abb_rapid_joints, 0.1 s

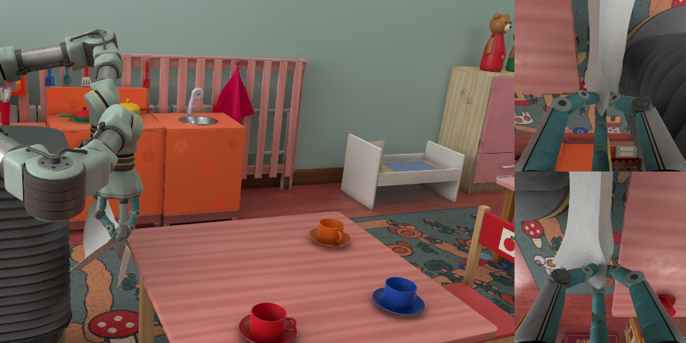R joints 70 64 -68 131 129 -126 138, 367 -310 598, 0 -5 -100, 87 -49 3, 2, tips 0 -12 146, 7 5 146, -6 0 146. L joints 105 1 -109 109 -105 82 -70, 366 -56 597, 0 3 -100, -86 -51 -1, 6, tips 0 13 146, 10 -5 145, -8 -4 143. Torso joints 19. Camera 160 -1449 1128, 40 87 -31, 92 -39 8
T_ROB_R: MoveAbsJ [70.2,64.0,-68.3,130.5,128.6,-125.7,137.9], vmax, fine, tool0;
T_ROB_R: g_MoveTo 1.5;
T_ROB_R: Set_thumb [0.0,-11.8,146.5];
T_ROB_R: Set_index [6.7,5.4,146.3];
T_ROB_R: Set_middle [-5.9,0.0,146.1];
T_ROB_L: MoveAbsJ [104.9,1.5,-108.9,109.4,-104.5,82.3,-69.6], vmax, fine, tool0;
T_ROB_L: g_MoveTo 6.1;
T_ROB_L: Set_thumb [0.0,13.2,145.9];
T_ROB_L: Set_index [10.3,-4.8,144.6];
T_ROB_L: Set_middle [-7.9,-3.6,143.2];
Set_torso [19.3];

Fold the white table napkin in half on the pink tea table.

T_ROB_R: MoveAbsJ [70.1,64.0,-68.3,130.4,128.6,-125.9,137.9], vmax, fine, tool0;
T_ROB_R: g_MoveTo 1.0;
T_ROB_R: Set_thumb [0.0,1.0,139.9];
T_ROB_R: Set_index [-7.9,-4.6,136.2];
T_ROB_R: Set_middle [12.5,-7.2,135.2];
T_ROB_L: MoveAbsJ [104.9,1.4,-108.9,109.2,-104.4,82.4,-69.6], vmax, fine, tool0;
T_ROB_L: g_MoveTo 0.0;
T_ROB_L: Set_thumb [0.0,2.2,140.4];
T_ROB_L: Set_index [-3.2,2.1,137.0];
T_ROB_L: Set_middle [2.7,1.3,137.2];
